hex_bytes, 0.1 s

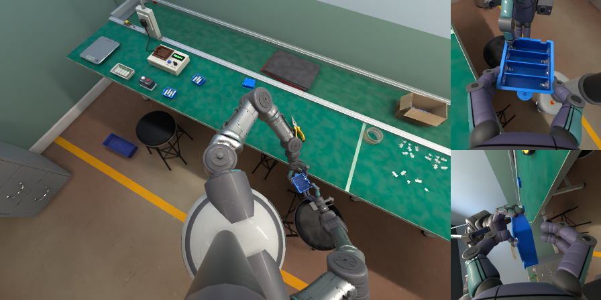R 347 713 116, -34 21 92, -3 97 -23, 33, tips 0 -23 84, 8 22 85, -8 22 85. L 312 706 143, 34 67 -66, -89 0 -46, 52, tips 0 32 96, 8 -31 97, -8 -31 97. Camera 812, 0 93 36, 100 0 0

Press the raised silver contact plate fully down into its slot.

80082673F8008008007388007D881380082F81A80082F8138008008008008008008CD800800800800800800800800800
